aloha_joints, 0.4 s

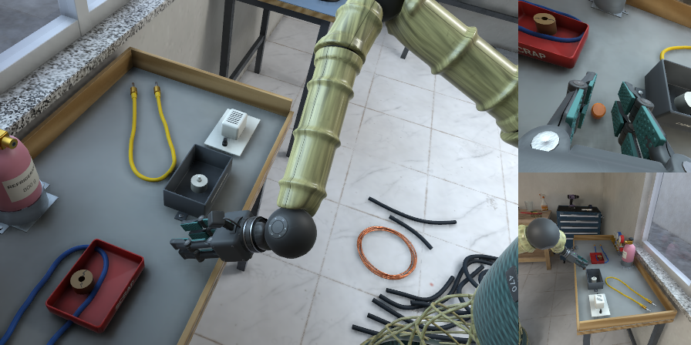R joints 114 22 54 116 45 74 119, 791 -18 47, 78 -15 -61, -18 -98 0, 34. Torso joints 567. Camera 681 420 750, 0 -68 -73, -98 -15 14
[1.984, 0.376, 0.937, 2.020, 0.783, 1.292, 2.082, 0.30, 0.567]

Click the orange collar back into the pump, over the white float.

[1.963, 0.369, 0.929, 2.016, 0.761, 1.294, 2.098, 0.30, 0.567]
